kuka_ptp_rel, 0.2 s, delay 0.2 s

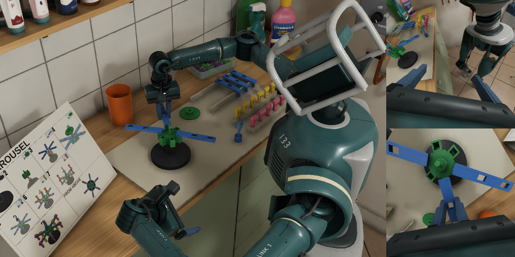R joints 97 44 -97 81 -85 89 -83, 534 -267 133, -1 0 -100, 87 49 -1, 21. L joints 106 66 -112 109 -32 73 -117, 348 173 185, -37 -71 -59, -65 66 -38, 110. Torso joints 447. Base. Camera 138 927 1091, 19 -75 -63, -97 -24 0

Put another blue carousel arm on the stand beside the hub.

R: PTP_REL {A1 -0.18, A2 -0.06, A3 -0.03, A4 -0.08, A5 -0.08, A6 -0.16, A7 -0.01}
R: GRIP(0.0)
L: PTP_REL {A1 -0.02, A2 -0.06, A3 0.00, A4 -0.07, A5 0.02, A6 0.01, A7 -0.01}
